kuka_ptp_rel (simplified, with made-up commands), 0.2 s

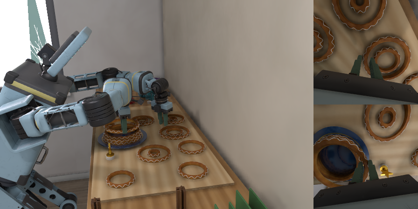R joints 137 32 -95 112 -76 89 71, 445 -111 110, -1 -1 -100, 13 -99 1, 16. L joints 128 3 -102 49 -82 85 83, 660 62 54, 7 6 -100, 63 -78 0, 24. Torso joints 358. Base. Camera 410 -1366 652, 14 94 -32, 99 -16 -4

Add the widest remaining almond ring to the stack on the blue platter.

R: PTP_REL {A1 -1.65, A2 -3.76, A3 -0.22, A4 -2.43, A5 -1.22, A6 -1.10, A7 -0.60}
R: GRIP(11.0)
